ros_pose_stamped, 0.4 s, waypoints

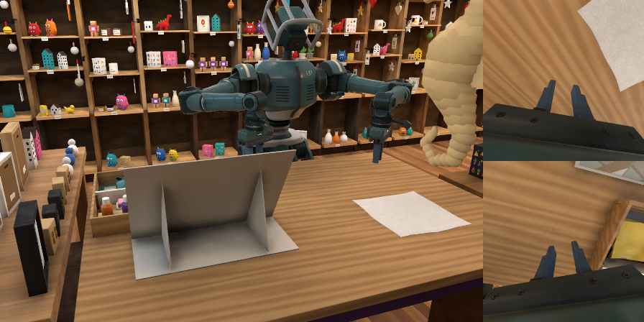R 490 -323 127, -1 -1 -100, 41 -91 0, 30. L 518 145 101, 0 -1 -100, 63 -78 0, 31. Base. Camera 1629 -740 560, -90 29 -33, 31 95 -1
right_pose: {position: {x: 0.4902, y: -0.3226, z: 0.1266}, orientation: {x: 0.978, y: 0.209, z: -0.005, w: 0.002}}
right_gripper: {position: 0.0300}
left_pose: {position: {x: 0.5184, y: 0.1448, z: 0.1009}, orientation: {x: 0.943, y: 0.334, z: -0.002, w: 0.003}}
left_gripper: {position: 0.0307}
base: {forward: 0.0000, left: 0.0000, turn_left: 0.000}

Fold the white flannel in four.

right_pose: {position: {x: 0.4902, y: -0.3228, z: 0.1264}, orientation: {x: 0.978, y: 0.209, z: -0.005, w: 0.002}}
left_pose: {position: {x: 0.5184, y: 0.1447, z: 0.1009}, orientation: {x: 0.943, y: 0.334, z: -0.002, w: 0.003}}
base: {forward: 0.0011, left: 0.0586, turn_left: 0.001}
